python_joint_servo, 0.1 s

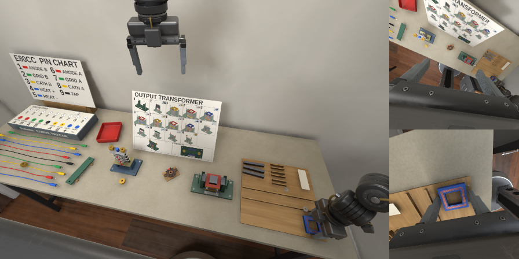R joints 76 55 -123 109 -49 -21 48, 374 -393 22, 0 0 -100, -100 0 0, 65. L joints 137 17 -125 90 -73 45 170, 539 195 499, 0 0 -100, 24 -97 0, 110. Torso joints 844. Base. Camera 128 16 738, 65 13 -74, 20 -98 0
right.servo_j([1.326, 0.969, -2.146, 1.896, -0.853, -0.361, 0.831])
right.gripper.move(0.065)
left.servo_j([2.399, 0.296, -2.180, 1.571, -1.266, 0.782, 2.962])
left.gripper.move(0.110)
torso.move(0.844)
base.move(0.000, 0.000, 0.000)

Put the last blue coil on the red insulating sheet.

right.servo_j([1.324, 0.966, -2.144, 1.896, -0.852, -0.363, 0.836])
